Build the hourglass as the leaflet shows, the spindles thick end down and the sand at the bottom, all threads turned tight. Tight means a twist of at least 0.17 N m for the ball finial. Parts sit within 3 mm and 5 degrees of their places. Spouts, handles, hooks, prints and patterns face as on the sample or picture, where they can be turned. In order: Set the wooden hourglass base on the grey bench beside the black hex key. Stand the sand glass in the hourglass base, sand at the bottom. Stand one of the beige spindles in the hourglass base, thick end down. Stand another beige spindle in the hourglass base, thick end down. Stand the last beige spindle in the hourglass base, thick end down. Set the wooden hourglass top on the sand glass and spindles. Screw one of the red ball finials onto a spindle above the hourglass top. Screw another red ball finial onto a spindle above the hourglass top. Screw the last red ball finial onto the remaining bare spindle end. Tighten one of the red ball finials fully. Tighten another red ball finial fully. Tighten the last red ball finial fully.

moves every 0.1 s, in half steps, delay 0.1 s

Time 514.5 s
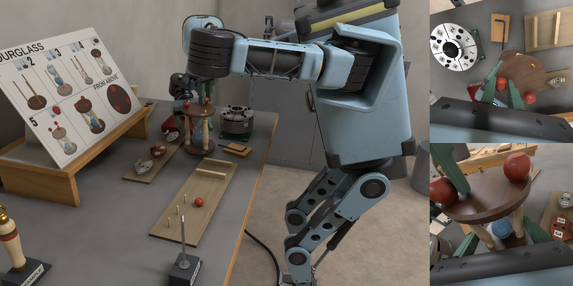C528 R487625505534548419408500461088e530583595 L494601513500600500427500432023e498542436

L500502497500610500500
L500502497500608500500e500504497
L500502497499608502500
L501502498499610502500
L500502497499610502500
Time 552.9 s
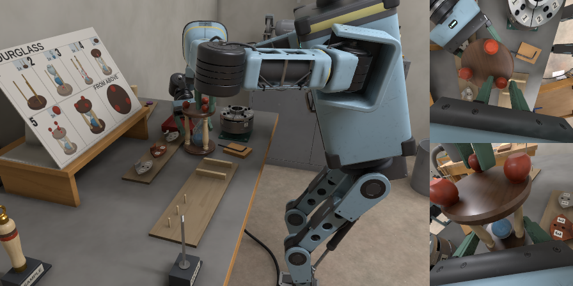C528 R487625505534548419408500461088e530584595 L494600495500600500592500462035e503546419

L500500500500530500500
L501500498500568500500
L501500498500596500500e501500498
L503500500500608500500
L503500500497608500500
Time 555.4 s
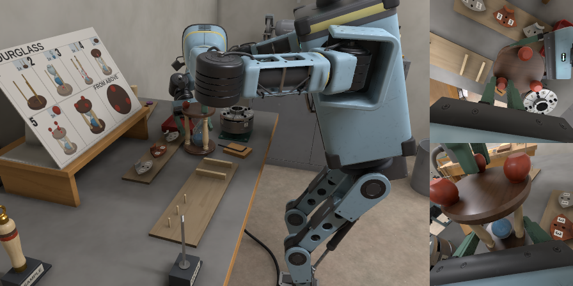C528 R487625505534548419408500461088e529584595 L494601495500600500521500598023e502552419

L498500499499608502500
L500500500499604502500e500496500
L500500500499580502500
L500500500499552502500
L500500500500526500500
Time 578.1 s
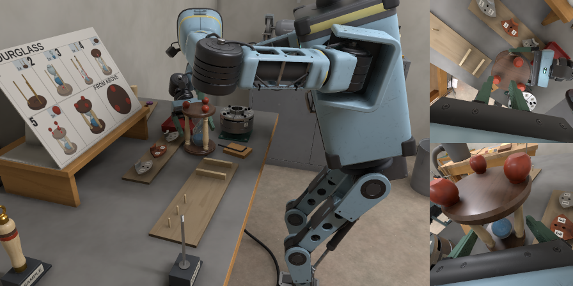C528 R487625505534548419408500461102e529584595 L490590498500600500479500598034e501546422

L464502518500420500500
L466504520500420500500e494492525
L470508517500424500500e495492521
L474510515500434500500e495496516
L483514510500454500500
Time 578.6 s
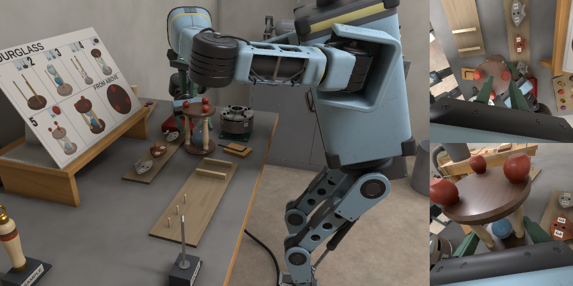C528 R487625505534548419408500461088e530584595 L481591503500600500419500558034e500544429

R500500500 L491510506502472501500
L497508500
L498502499500496500500
L500500500
hold
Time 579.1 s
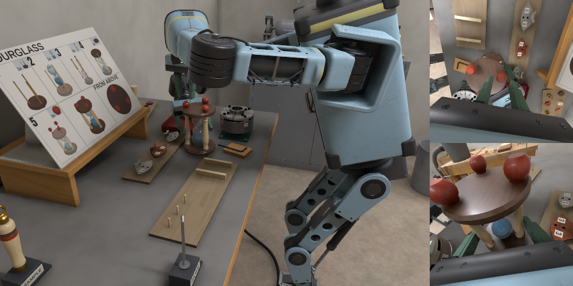C528 R487625505534548419408500461088e529584595 L479593504500600500409500542034e499545430

hold
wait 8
L500508500
L500516500
L500526500
L500532500
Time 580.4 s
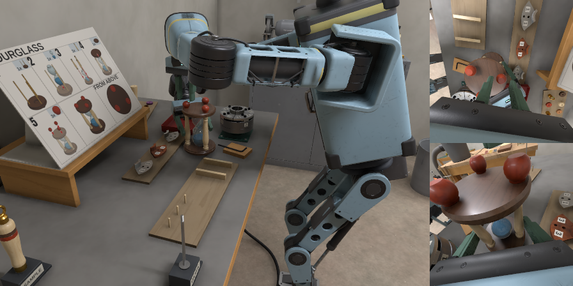C528 R487625505534548419408500461088e529584595 L479596504500600500409500542034e499546430

L500528500
L500518500
L500510500
hold
L500500500
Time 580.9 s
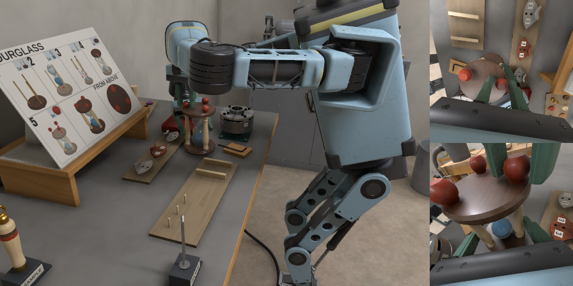C528 R487625505534548419408500461088e529584595 L479601504500600500409500542034e499549430

L500498500500500500480
hold
L500500500
hold
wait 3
L500500500500520500500
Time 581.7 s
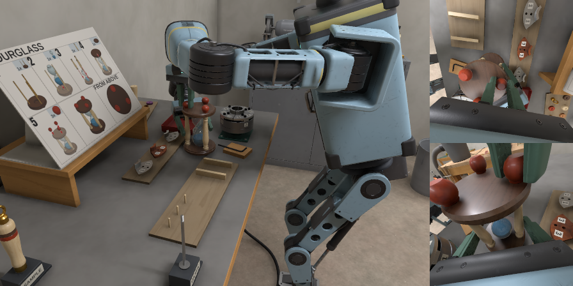C528 R487625505534548419408500461088e529584595 L479601504500600500409500542023e499549430

L500500500500546500500
L500500500500576500500
L500500500500598500500
L500500500499608502500e501498498
L500500500499606502500
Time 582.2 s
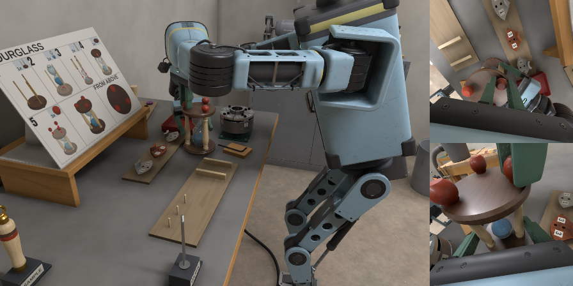C528 R487625505534548419408500461088e529584595 L479601504500600500451500587024e499550430

L500500500500584500500
L500500500500558500500
L501500498500532500500
hold
hold
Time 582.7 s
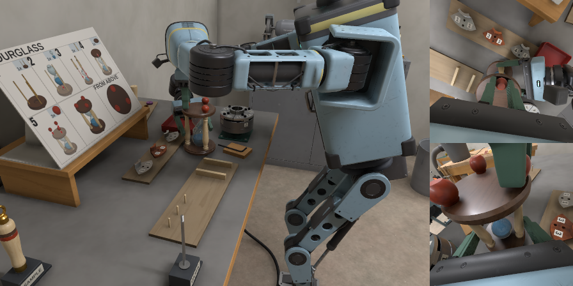C528 R487625505534548419408500461088e530584595 L479601504500600500506500600024e499550430

L500500500
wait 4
L500500500500534500500
L500500500500564500500
L500500500499548502500
hold
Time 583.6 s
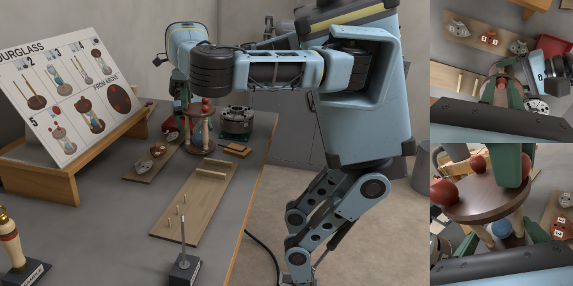C528 R487625505534548419408500461088e530584595 L479601504500600500529500596024e499551430

hold
hold
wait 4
L500500500500524500500
L500500500500544500500
L500500500500532500500
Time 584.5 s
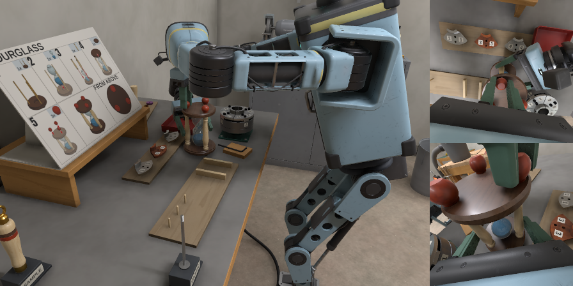C528 R487625505534548419408500461088e530584595 L479601504500600500542500591024e499551430

L500500500500512500500
hold
hold
hold
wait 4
L500500500500536500500
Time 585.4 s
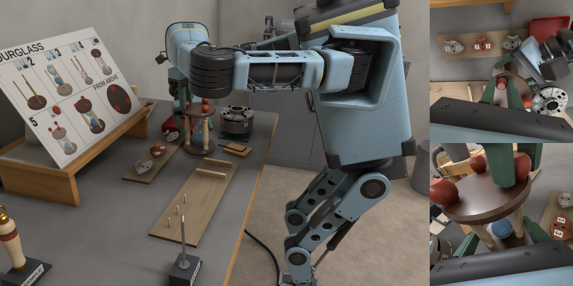C528 R487625505534548419408500461088e530584595 L479601504500600500555500584024e499551430

L500500500500564500500e500496500
L500500500500546500500
L500500500500516500500
hold
hold
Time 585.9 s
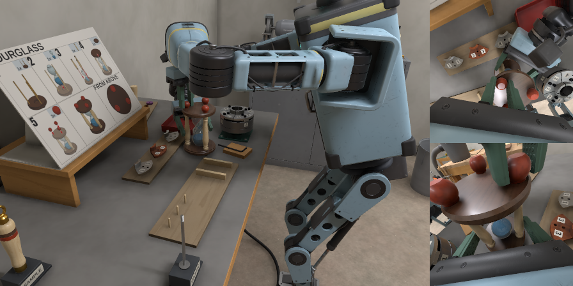C528 R487625505534548419408500461088e530584595 L479601504500600500578500563023e499551430

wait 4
L500500500500494500512
L500500500500466500500
L500500500500434500500
L500500500500410500500
L500500500500398500500
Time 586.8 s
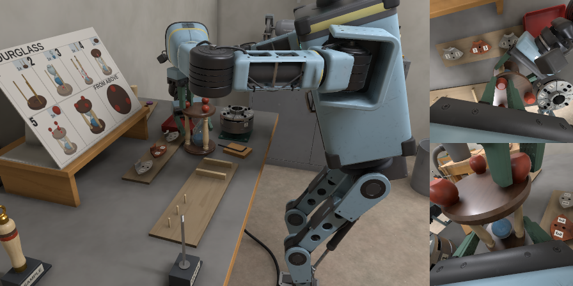C528 R487625506535548420408500460088e529584594 L479601504500600500560500580025e499551430

L500500500501392498500e500494500
L500500500501390498500
L500500500500390500500
L500500500500390500500
L500500500500390500500
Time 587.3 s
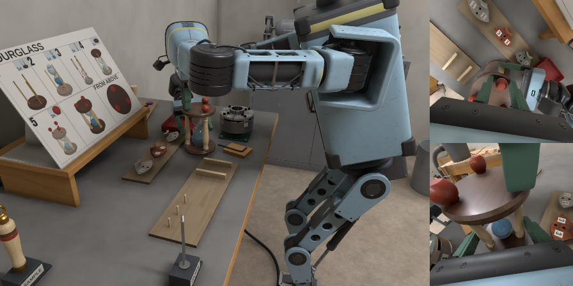C528 R487625506535548419408500460088e529584595 L479601504500600500464500593035e499550430

L500500500501390498500e501492498
L500500500503392500500
L498500499500394500500
L500500500500404500500
L502500501500424500475
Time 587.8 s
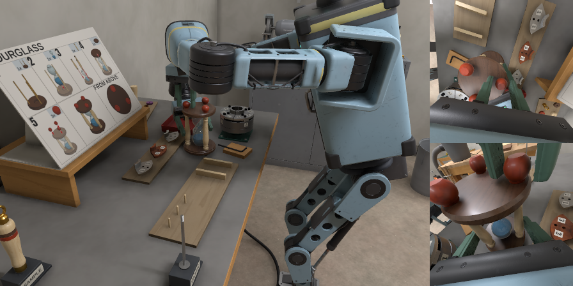C528 R487625506535548419408500461088e529584595 L479601504500600500401500517035e499549430

L500500500500474500500
L500500500500528500500
L500500500500570500500
L500500500500598500500e501498498
L500500500500608500500
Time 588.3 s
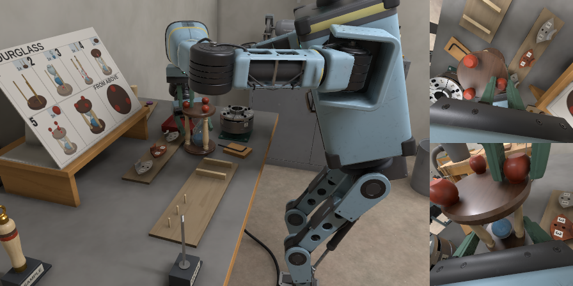C528 R487625505534548419408500461088e530584595 L479601504500600500401500511024e499549430

L500500500499606502500
L500500500499586502500
L500500500500560500500
L501500498500530500500
L501500498500510500500
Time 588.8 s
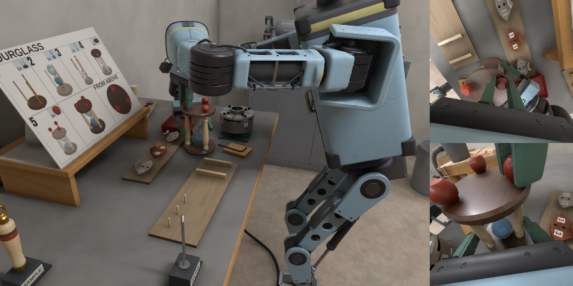C528 R487625505534548419408500461088e530584595 L479601504500600500441500581024e499550430

hold
hold
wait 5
L500500500498496499512
L500500500498480499500
L500500500500458500500
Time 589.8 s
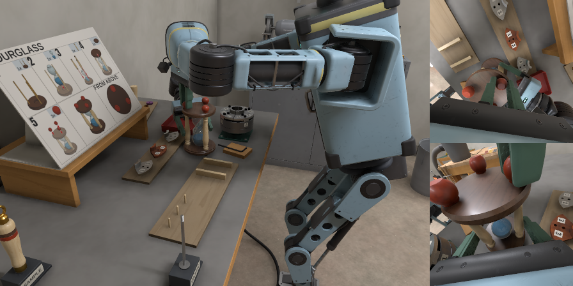C528 R487625505534548419408500461088e530584595 L479601504500600500444500583029e499550430

L500500500500428500500e501492498
L500500500501402498500
L499500502503392500500
L500500500500396500500
L500500500500418500500
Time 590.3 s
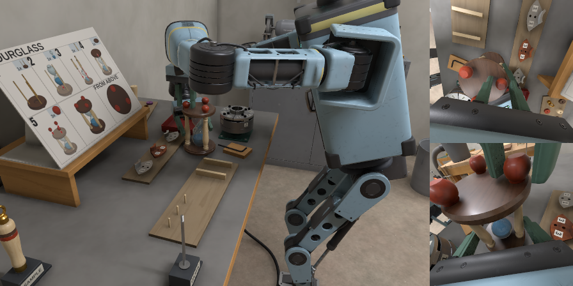C528 R487625505534548419408500461088e530583594 L479601504500600500403500525035e499549430

L500500500500446500475
L500500500500492500500
L500498500500534500500
L500500500500572500500e500496500
L500500500500594500500
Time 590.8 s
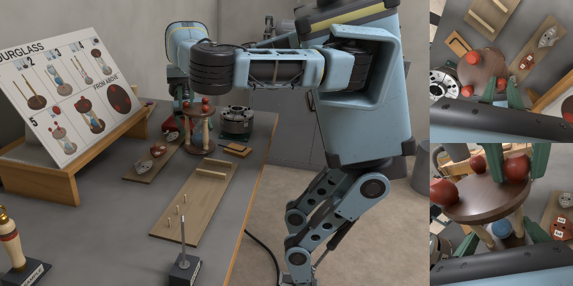C528 R487625505534548419408500461088e530584595 L479601504500600500400500495024e499549430

L500500500499584502500
L500500500500560500500
L500500500500532500500
hold
hold
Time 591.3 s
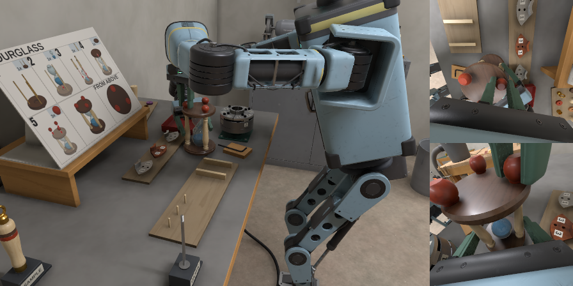C528 R487625505534548419408500461088e530584595 L479601504500600500416500554023e499549430

L500500500500502500500
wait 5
L500500500500524500500
L500500500500544500500
L500500500500532500500
hold
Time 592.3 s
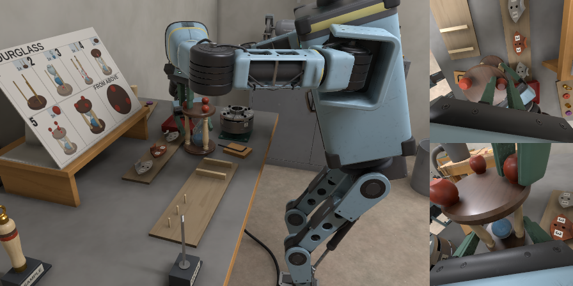C528 R487625505534548419408500461088e530584595 L479601504500600500426500568024e499550430

hold
hold
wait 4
L500500500500536500500
L500500500500564500500
L500500500500546500500
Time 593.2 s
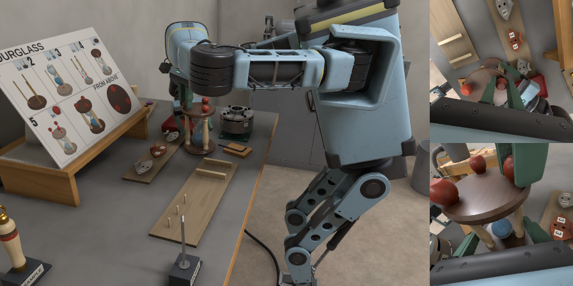C528 R487625505534548419408500461088e530584595 L479601504500600500443500582024e499550430

L500500500500516500500
L500500500500504500500
hold
hold
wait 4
L503500500499536502500
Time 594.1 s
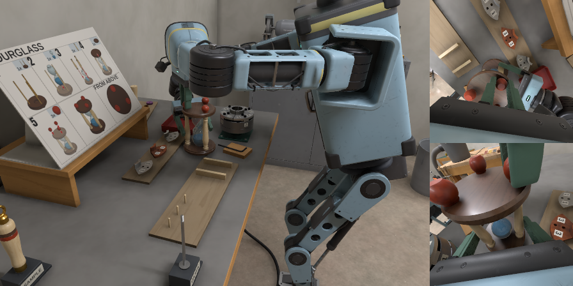C528 R487625505534548419408500461088e530584595 L479601504500600500455500589023e499550430

L503500500499564502500
L500500500500546500500e500494500
hold
L500500500500504500500
hold
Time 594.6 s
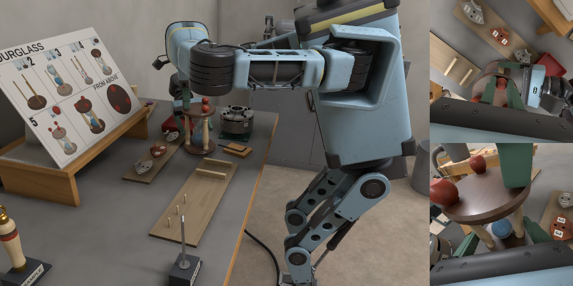C528 R487625505534548419408500461088e530584595 L479601504500600500484500599023e499550430

hold
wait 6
L500500500500480500512
L500500500500456500500
L500500500500426500500
L500500500501402498500
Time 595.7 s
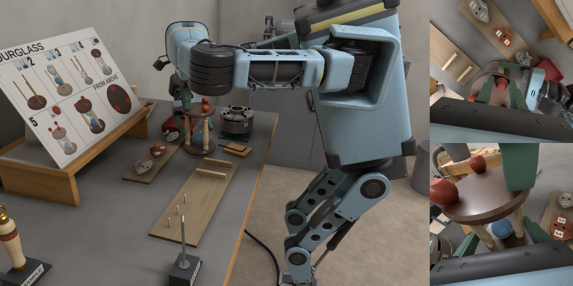C528 R487625505535548419408500461088e530584595 L479601504500600500469500595035e499550430

L500500500501394498500
L500500500500396500500e500492500
L500500500500416500500
L500498500500446500475
L500500500500492500500
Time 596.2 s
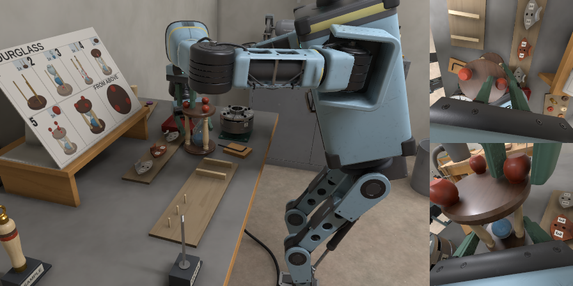C528 R487625505535548419408500461088e529584595 L479601504500600500406500534035e499549430

L500500500500534500500
L500500500500572500500
L500500500500594500500
L500500500500584500500
L500502500500560500500
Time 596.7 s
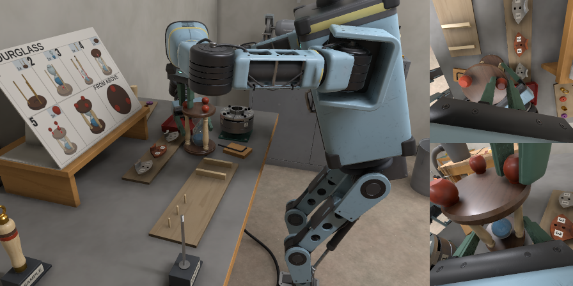C528 R487625505534548419408500461088e530584595 L479601504500600500426500567024e499550430

L500502500500532500500
hold
hold
hold
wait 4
L500500500500536500500
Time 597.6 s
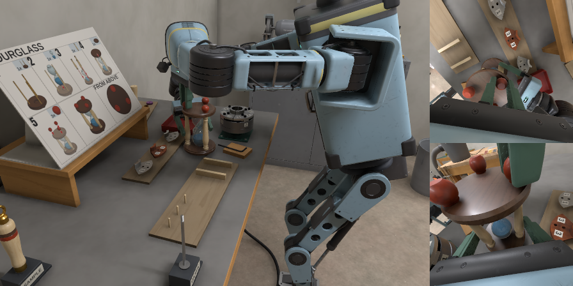C528 R487625505534548419408500461088e530584595 L479601504500600500447500585024e499550430

L500500500499564502500e500494500
L500500500499546502500
L500500500500518500500
hold
hold
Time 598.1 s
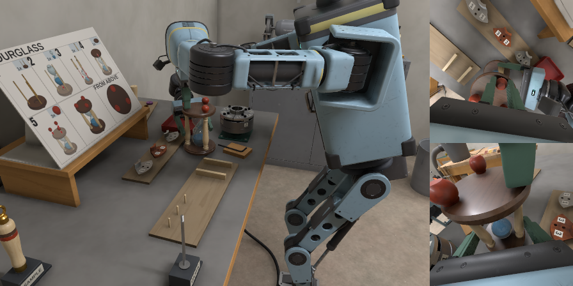C528 R487625505534548419408500461088e530584595 L479601504500600500476500597023e499550430

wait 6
L500500500500534500500
L500500500500564500500
L500500500500548500500
hold
hold
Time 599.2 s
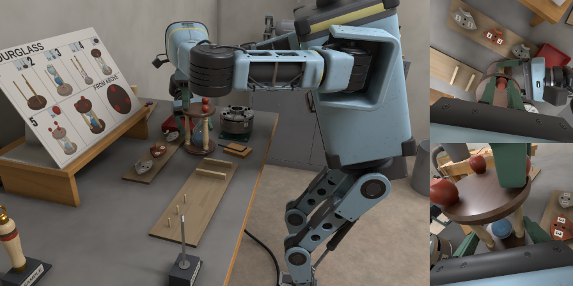C528 R487625505534548419408500461088e529584595 L479601504500600500505500600024e499550430

hold
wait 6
L500500500500510500500
L500500500500520500500
hold
L500500500500506500500
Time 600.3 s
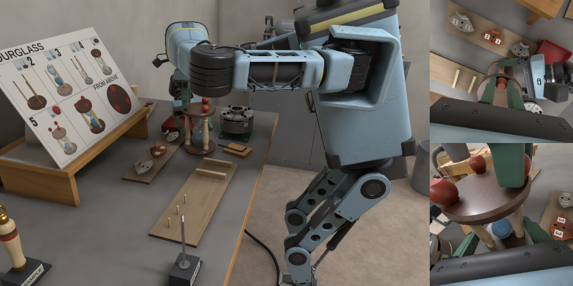C528 R487625505534548419408500461088e529584595 L479601504500600500513500599024e499550430

hold
hold
hold
hold
L500500500500510500500
L500500500500518500500
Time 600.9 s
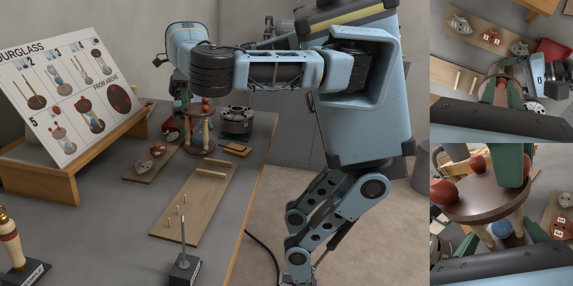C528 R487625505534548419408500461088e529584595 L479601504500600500516500599024e499550430

L500500500500514500500
hold
hold
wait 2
L500500500500510500500
L500500500499520502500
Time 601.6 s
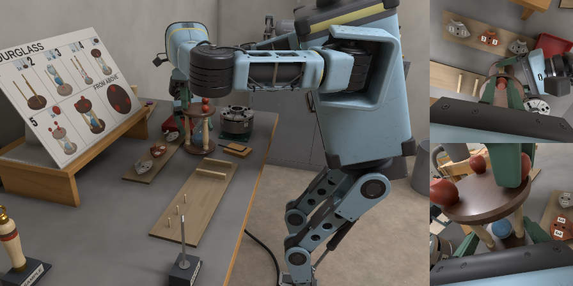C528 R487625505534548419408500461088e529584595 L479601504500600500524500597024e499551430

hold
L500500500500506500500
hold
hold
hold
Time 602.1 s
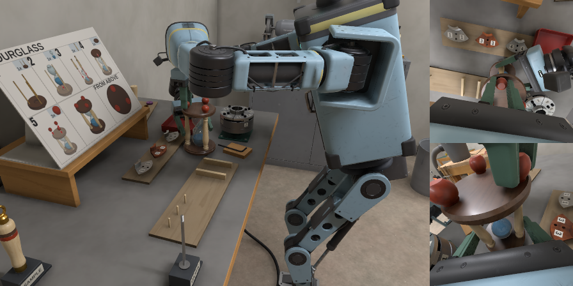C528 R487625505534548419408500461088e529584595 L479601504500600500533500594023e499551430

hold
L500500500500510500500
L500500500500518500500
L500500500500514500500
hold
hold
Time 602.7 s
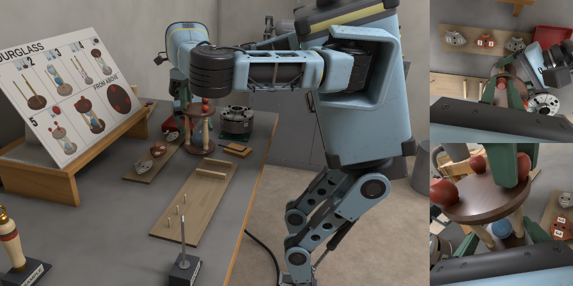C528 R487625505534548419408500461088e529584595 L479601504500600500541500591023e499551430

hold
L500500500500502500500
L500500500500510500500
L500500500500518500500
L500500500500514500500
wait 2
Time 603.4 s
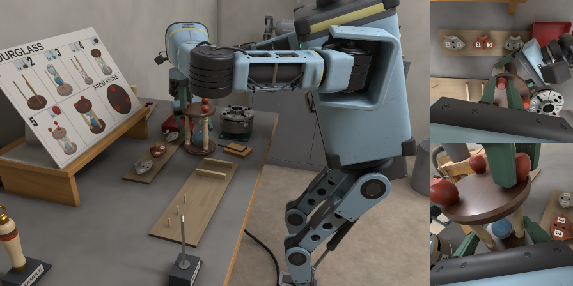C528 R487625505534548419408500461088e529584595 L479601504500600500549500587023e499551430

hold
L500500500500504500500
L500500500500512500500
L500500500500518500500
L500500500500514500500
hold
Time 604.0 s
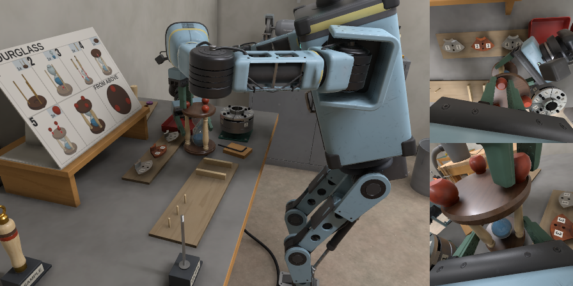C528 R487625505534548419408500461088e529584595 L479601504500600500555500584024e499551430

hold
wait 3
L500500500500502500511
hold
hold
hold
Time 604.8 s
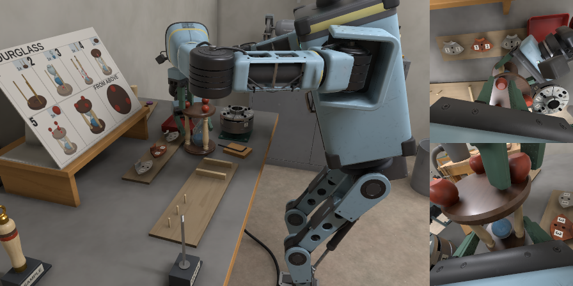C528 R487625505534548419408500461088e529584595 L479601504500600500557500582034e499551430

hold
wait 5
L500478500500494500500
L500456500500482500500
L503456502500454500500e502468504
L508466506500424500500
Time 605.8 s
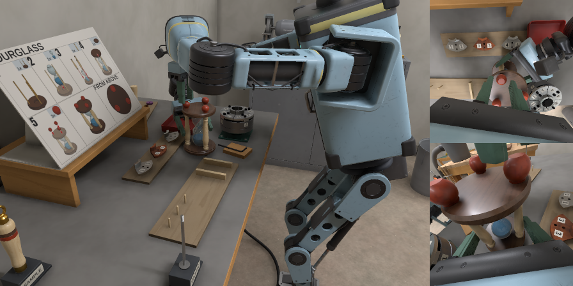C528 R487625505534548419408500461088e529584595 L479595504500600500548500588034e499549430

L516476509500412500500
L522486514501410498500
L524490515501408498500
L525494516501408498500e499486512
L527500517501408498500e499484512
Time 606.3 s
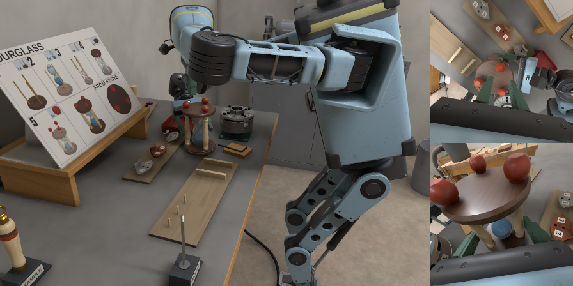C528 R487625505534548419408500461088e530584595 L484590507500600500467500594034e499544432

L527502517500408500500
L527502517500406500500
L527504517501408498500
L527508515501412498500
L522510514500418500500
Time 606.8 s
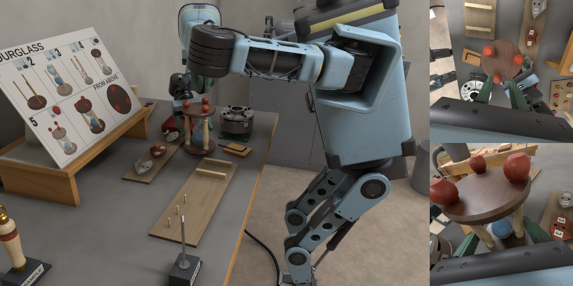C528 R487625505534548419408500461088e529584595 L491591512500600500407500536034e498541435

L513510509500440500500e501490506
L506510505500464500500e501494498
L502508501500482500500
hold
L500500500
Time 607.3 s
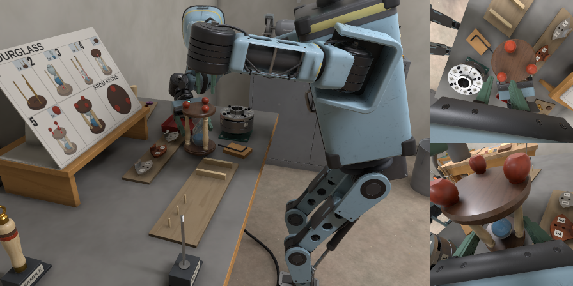C528 R487625505534548419408500461088e530584595 L494593514500600500400500496034e498540437

hold
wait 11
L500508497
L498518496
L498528496
L498532499
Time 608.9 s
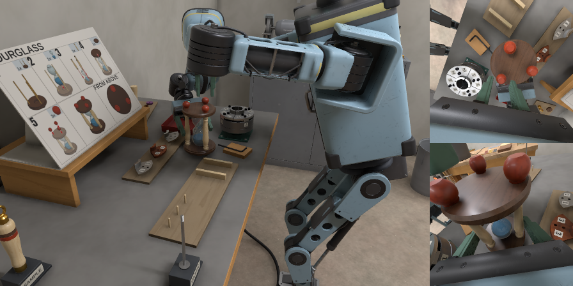C528 R487625505534548419408500461088e530584595 L494596513500600500400500496034e498541437

L500528500
L502518501
L500510500
hold
L500500500
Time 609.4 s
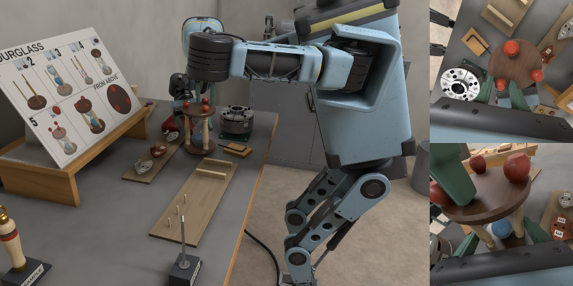C528 R487625505534548419408500461088e530584595 L494601513500600500400500496034e498544436

L500500500500500500480
hold
hold
L500500500
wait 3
L500500500500520500500
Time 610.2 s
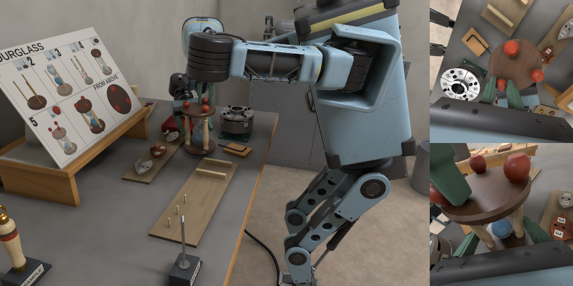C528 R487625505534548419408500461088e530584595 L494601513500600500400500496023e498545436

L500500500500544500500
L500500500500574500500
L500500500500598500500
L500500500500608500500e500502500
L500500500500606500490
